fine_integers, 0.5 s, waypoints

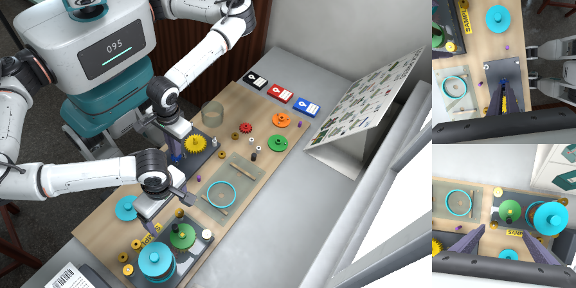R 511 -177 105, 1 0 -100, 8 -100 0, 106. L 369 -21 105, 0 1 -100, -100 -7 0, 9. Base. Camera 820 -324 909, -38 42 -82, 73 68 0
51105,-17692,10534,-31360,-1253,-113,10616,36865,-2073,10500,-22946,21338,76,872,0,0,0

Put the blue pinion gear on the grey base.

51114,-17649,10533,-31358,-1253,-111,10616,36873,-2337,8842,-23067,21335,11,48,-5,3,0
